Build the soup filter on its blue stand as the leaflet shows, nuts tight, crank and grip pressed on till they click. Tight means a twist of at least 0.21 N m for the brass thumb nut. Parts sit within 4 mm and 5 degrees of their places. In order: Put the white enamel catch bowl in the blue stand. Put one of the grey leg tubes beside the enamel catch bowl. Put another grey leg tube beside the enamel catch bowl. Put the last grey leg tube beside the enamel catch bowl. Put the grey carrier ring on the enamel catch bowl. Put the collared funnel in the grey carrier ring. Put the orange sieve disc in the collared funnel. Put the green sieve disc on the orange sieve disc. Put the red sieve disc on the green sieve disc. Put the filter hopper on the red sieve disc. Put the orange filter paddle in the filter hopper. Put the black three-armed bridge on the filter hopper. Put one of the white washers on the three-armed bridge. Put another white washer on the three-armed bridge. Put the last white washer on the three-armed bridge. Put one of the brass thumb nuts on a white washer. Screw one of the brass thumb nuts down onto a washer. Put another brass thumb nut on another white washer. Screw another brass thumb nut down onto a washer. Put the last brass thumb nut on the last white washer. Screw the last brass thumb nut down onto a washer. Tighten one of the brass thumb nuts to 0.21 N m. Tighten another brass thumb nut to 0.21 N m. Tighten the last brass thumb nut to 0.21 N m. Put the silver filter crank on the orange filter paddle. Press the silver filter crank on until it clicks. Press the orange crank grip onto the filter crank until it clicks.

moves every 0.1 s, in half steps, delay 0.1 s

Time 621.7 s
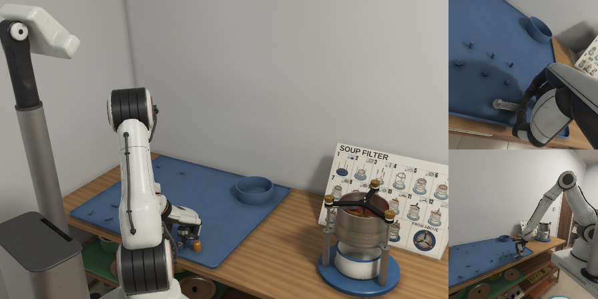C525 R453754603497600498573504568007t524545655i526582656m509563590r486559580l469559573e443601522

R547434487m500501499r499502499
R578428479498502499500
R600430473
R612432471500502500500
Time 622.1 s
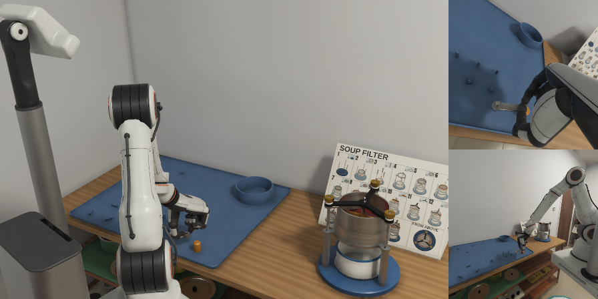C525 R463742601497600498573504568007t524545655i526582656m509564589r485561579l469559572e447596512

R612434471500504500500
R609434472
R610432471
R610432471499502497500
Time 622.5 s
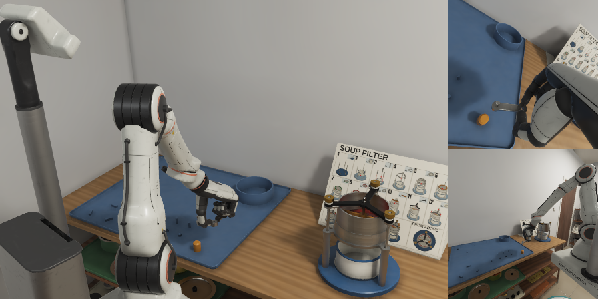C525 R490726595496600498575504567007t524544655i526582656m509564589r485561579l469559572e453591493

R608434472499504497500
R612432471
R612432471498502499500
R610432471498502499500
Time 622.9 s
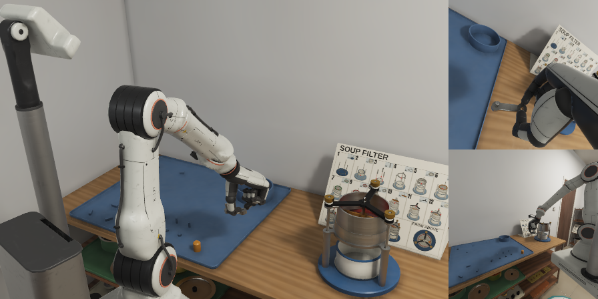C525 R515712589497600498576504565007t524544655i526582657m509564589r485561579l469559572e454590487

R609432472499502497500
R608432472499502497500
R609432472499502497500
R609434472499504497500
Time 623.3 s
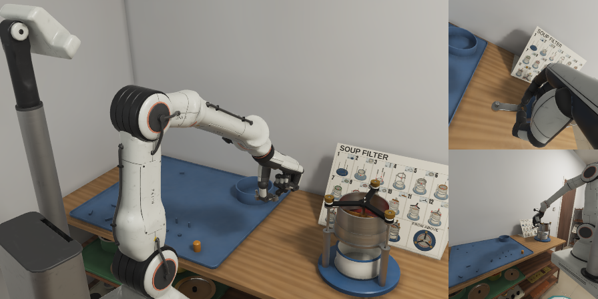C525 R536699583496600498577504564007t524545655i526582657m509564589r485561579l469559572e456590487

R610438471
R615448470499502497500
R619462470
R615484470501502498500
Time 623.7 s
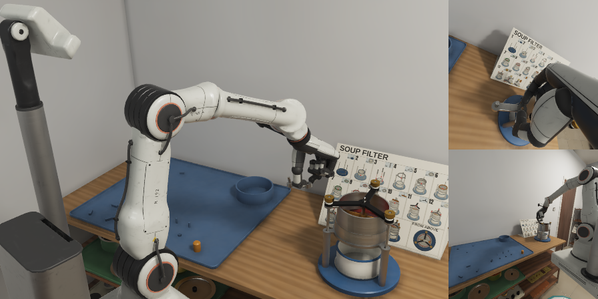C525 R561686577497600498578504563007t524545655i526582657m509564589r485561579l469559572e464591490

R608500472501502498500t502516492i503486493
R595512475
R580516480501502498500
R563514483
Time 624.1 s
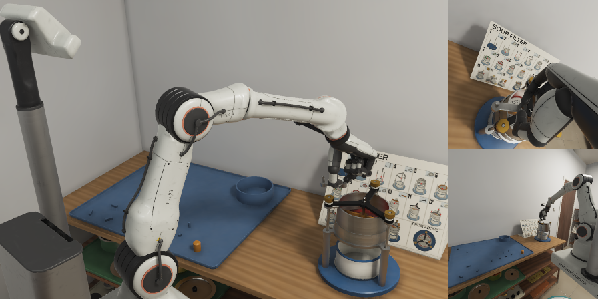C525 R587685571496600498578505562007t525545655i527582657m509564589r485561579l469559572e481597497

R549510486
R535508489
R523506492
R510502496
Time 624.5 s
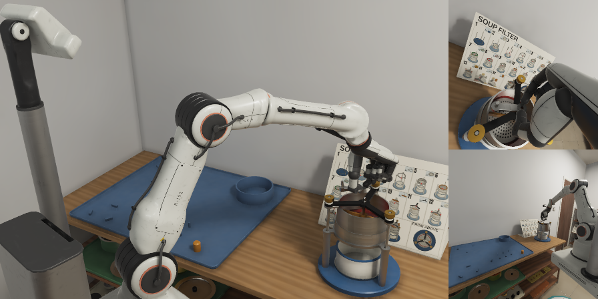C525 R597688568496600498578504562007t525545655i527583657m509564589r485561579l469559572e487600498

hold
R498498499499502497500
hold
hold
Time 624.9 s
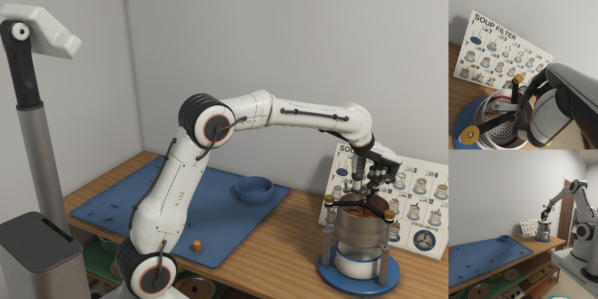C525 R598688568497600497579504561007t525545655i527583657m509564589r485561579l469559572e487600498

hold
hold
R496496498
R496496500
hold
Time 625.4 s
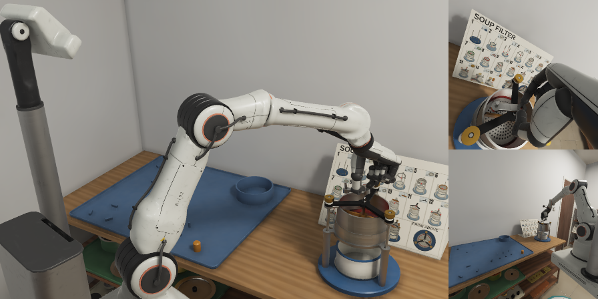C525 R598688568498600497579503561007t525545655i527583657m509564589r485561579l469559572e486600498

hold
hold
R500500496505500504500
R499504493511504509500
R499506491514506513500
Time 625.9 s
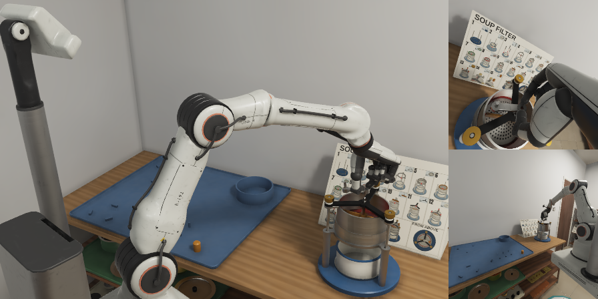C525 R598688568496600500579504561007t525545655i527583657m509564589r485561579l469559572e487600498

R499508491514506513500
R499508491511506509500
R498508495507504505500
R498506499
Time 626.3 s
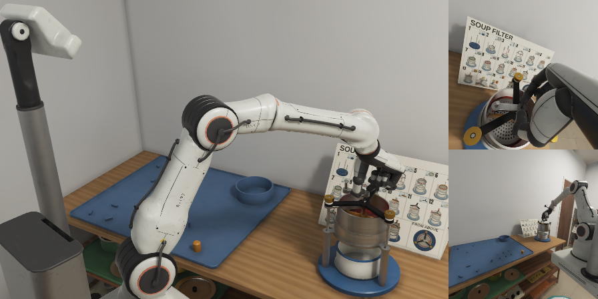C525 R598690567489599508581505558007t525545655i527583657m509564589r485561579l469559572e489601496

R498508499
R498508499
R496508498
R498508499
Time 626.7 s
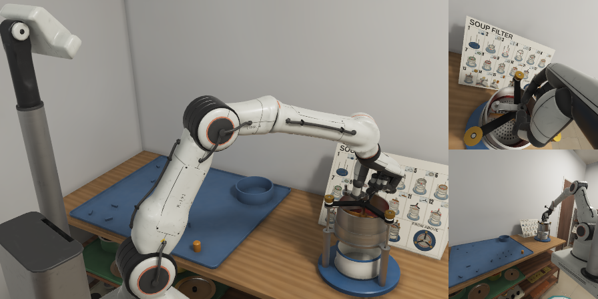C525 R598693567488599509582505557007t525545655i527583657m509564589r485561579l469559572e490601497

R498508499
R498504499
R499502497
hold
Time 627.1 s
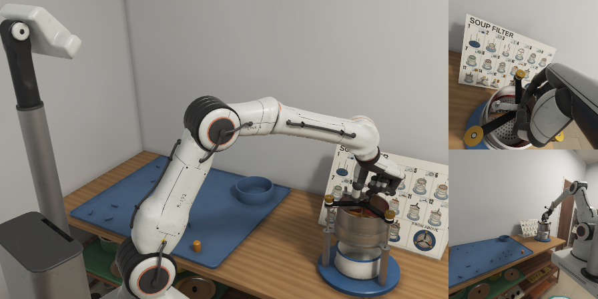C525 R598694567488599509582505557007t525545655i527583657m509564589r485561579l469559572e490602497

R498498499
R498498499
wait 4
Rt502514494i502487493
Rt501506498i501494497
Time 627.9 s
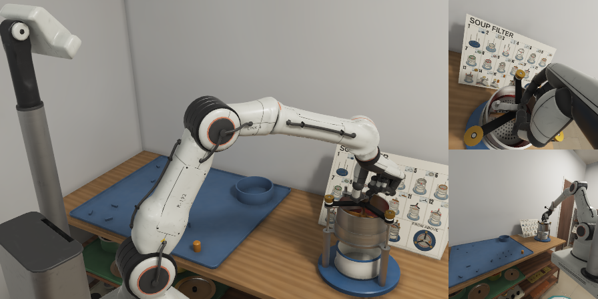C525 R598694567488599509582505557007t525545655i527583657m509564589r485561579l469559572e490602497

Rt500499500i499500500
Ri500501500
Rt500498500i500502500
Rt500497500i500503500
Rt500495500i500504500
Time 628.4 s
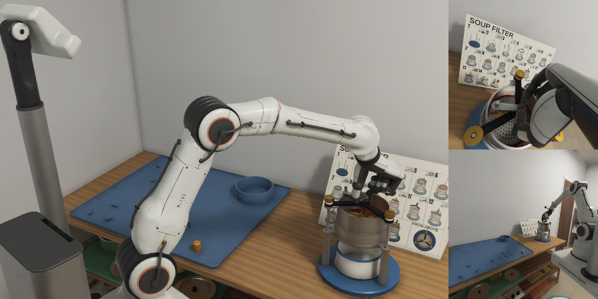C525 R598694567488599509582505557009t525544655i527584657m509564589r485561579l469559572e490602497

Ri499507500m500498507r500498506l501498505
Rt499500500m500497510r500498505
Ri498503499m500498511r500497509l501497508
Rt500502500m500500508r501500505l500499505
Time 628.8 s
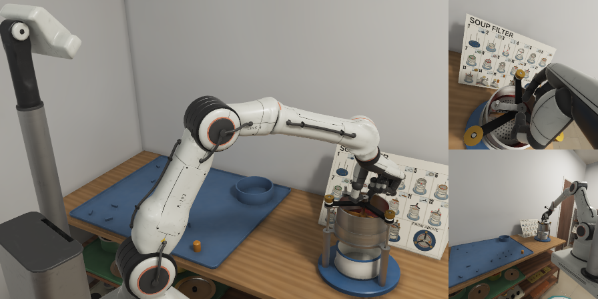C525 R598694567488599509582505557015t524540655i526591657m509561597r485559585l469557577e490602497

R499494497m500501506r500501505l500500504
R499488497t500501500r500500503l501500502
R496486498496500494500r500500503l501500502
R496492500488500486500r500499502l501500502
